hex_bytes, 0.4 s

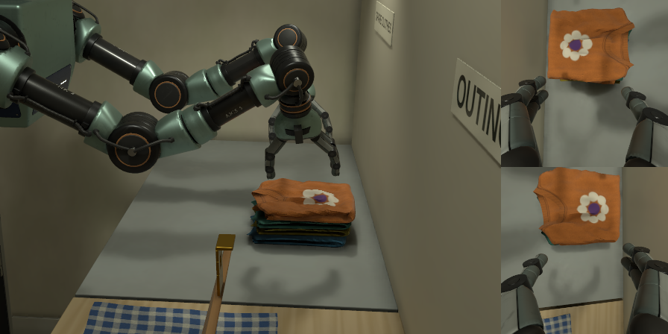R 113 435 1252, 15 92 35, 99 -14 -5, 112, tips 0 -65 146, 12 64 147, -12 64 147. L 126 440 1477, 12 92 -37, -99 15 5, 112, tips 0 65 145, 12 -64 146, -12 -64 146. Base. Camera 628, 1 33 95, 100 -2 0

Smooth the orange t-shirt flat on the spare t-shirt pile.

8008008008008008001B18008008008008008008008008008837F38B48207F38101D4800800800800800800800800800800800800
